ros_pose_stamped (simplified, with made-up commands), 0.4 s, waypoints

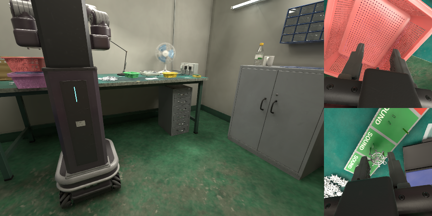R 512 -33 809, -1 -1 -100, 72 70 -1, 36. L 326 245 1014, -1 0 -100, 19 -98 0, 50. Base. Camera -1108 -65 963, 84 -43 -32, -45 -89 2
right_pose: {position: {x: 0.5118, y: -0.0334, z: 0.8089}, orientation: {x: -0.390, y: -0.921, z: 0.005, w: 0.003}}
right_gripper: {position: 0.0360}
left_pose: {position: {x: 0.3264, y: 0.2454, z: 1.0137}, orientation: {x: 0.995, y: 0.096, z: -0.003, w: 0.001}}
left_gripper: {position: 0.0504}
base: {forward: 0.0000, left: 0.0000, turn_left: 0.000}

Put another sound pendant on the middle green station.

right_pose: {position: {x: 0.5101, y: -0.0325, z: 0.8009}, orientation: {x: -0.396, y: -0.918, z: 0.004, w: 0.002}}
right_gripper: {position: 0.0321}
left_pose: {position: {x: 0.3264, y: 0.2449, z: 1.0138}, orientation: {x: 0.996, y: 0.095, z: 0.000, w: -0.002}}
base: {forward: -0.0001, left: -0.0002, turn_left: 0.000}
